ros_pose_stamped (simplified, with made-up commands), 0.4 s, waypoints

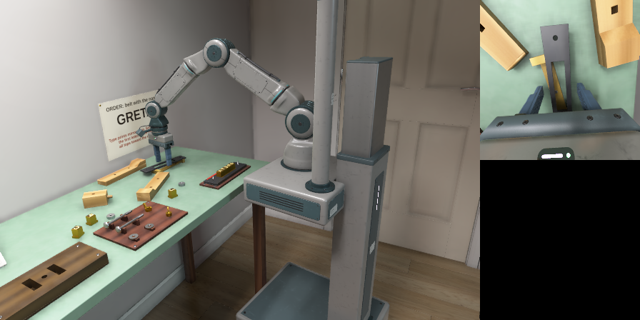R 626 177 33, -1 -1 -100, 100 -5 0, 62. Base. Camera -496 1050 545, 59 -73 -35, -79 -62 -4
pose: {position: {x: 0.6259, y: 0.1770, z: 0.0328}, orientation: {x: 0.725, y: 0.689, z: -0.005, w: 0.001}}
gripper: {position: 0.0625}
base: {forward: 0.0000, left: 0.0000, turn_left: 0.000}

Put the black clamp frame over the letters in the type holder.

pose: {position: {x: 0.6267, y: 0.1766, z: 0.0276}, orientation: {x: 0.725, y: 0.689, z: -0.004, w: 0.002}}
base: {forward: 0.0002, left: 0.0000, turn_left: 0.000}
